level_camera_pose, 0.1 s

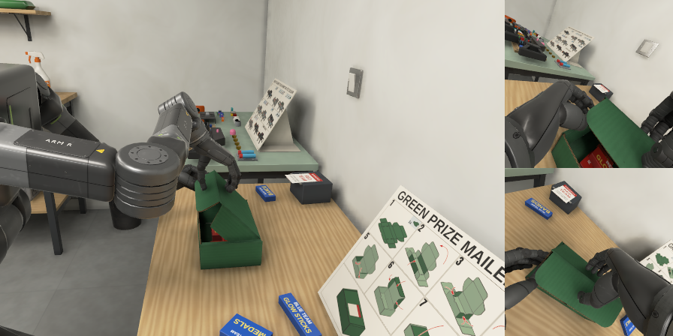R -79 376 863, -6 100 -1, 96 6 27, 48, tips 15 15 124, 21 78 125, 4 78 125, -12 78 121, -28 81 110. L -103 416 961, 95 31 -6, -13 20 -97, 0, tips 16 -38 124, 22 -53 125, 4 -50 124, -12 -46 121, -28 -50 109. Base. Camera 1325, 1 35 94, 100 -4 0
R480594466494600499596506527048t500500500i500500500m500500500r500500500l500500500 L474604490595531494487520403000t500500500i500500500m500500500r500500500l500500500 B500500500

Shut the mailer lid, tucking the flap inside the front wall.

R480594466494600499596506526048t501500501 L474605490594532494487521403001t500501500i500499500m500499500r500498500l500499500
